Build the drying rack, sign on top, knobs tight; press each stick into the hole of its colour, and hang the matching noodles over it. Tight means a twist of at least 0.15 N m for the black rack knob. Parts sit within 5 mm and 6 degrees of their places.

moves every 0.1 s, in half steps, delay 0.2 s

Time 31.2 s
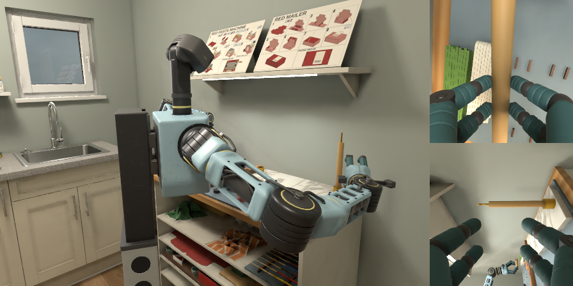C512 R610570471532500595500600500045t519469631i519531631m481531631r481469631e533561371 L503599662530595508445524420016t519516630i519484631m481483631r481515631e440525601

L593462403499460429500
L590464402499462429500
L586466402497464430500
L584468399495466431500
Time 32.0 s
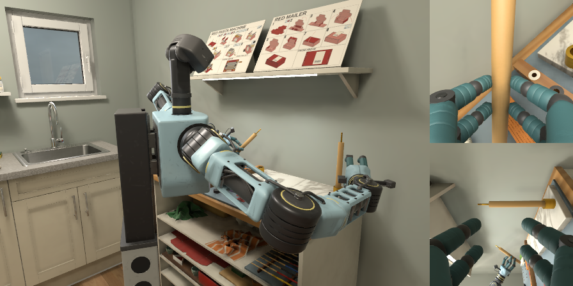C512 R610570471532500595500600500045t519469631i519531631m481531631r481469631e533561371 L536587630581547534516538409016t519516630i519484631m481483631r481515631e437510594

L574478406486466431500
L571480409484466432500
L565480419483468439500
L553484431484472450500
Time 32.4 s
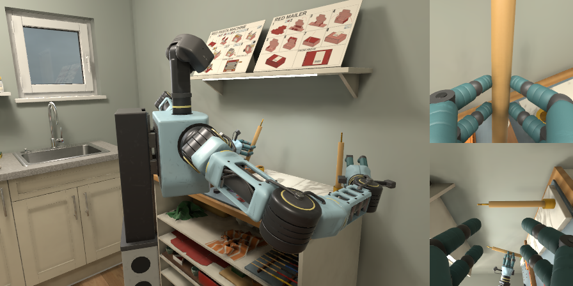C512 R610570471532500595500600500045t519469631i519531631m481531631r481469631e533561371 L549583614585516549547518413016t519516630i519484631m481483631r481515631e444528603

L533488455490482467500
hold
hold
hold
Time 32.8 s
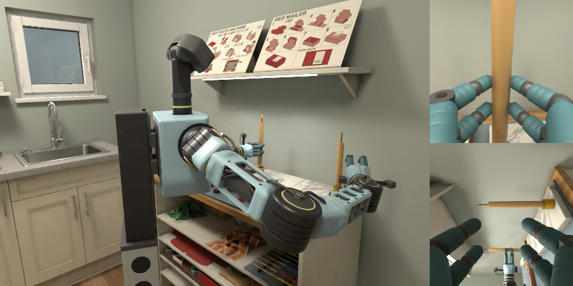C512 R610570471532500595500600500045t519469631i519531631m481531631r481469631e533561371 L557580606580501560560500420016t519516630i519484631m481483631r481515631e451547605

hold
hold
hold
L500498500
L500498500
